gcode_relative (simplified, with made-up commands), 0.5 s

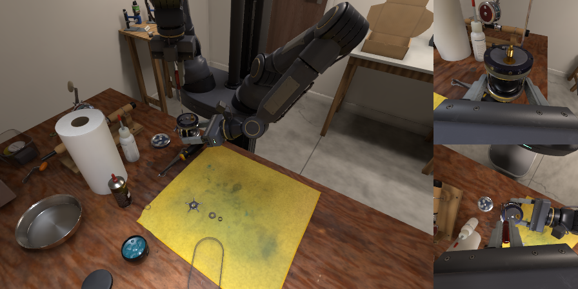R 401 62 248, 0 1 -100, -48 88 1, 11. L 412 99 73, 30 -89 -34, -95 -32 0, 69. Base. Camera 863 514 594, -60 -41 -69, -56 83 0

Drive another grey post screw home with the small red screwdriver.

T1 G91 G1 X3.4 Y-0.8 Z-0.1 A-0.2 B-0.9 C64.2 S0.0
T2 G91 G1 X0.0 Y0.0 Z0.0 A0.0 B0.0 C0.0 S59.4
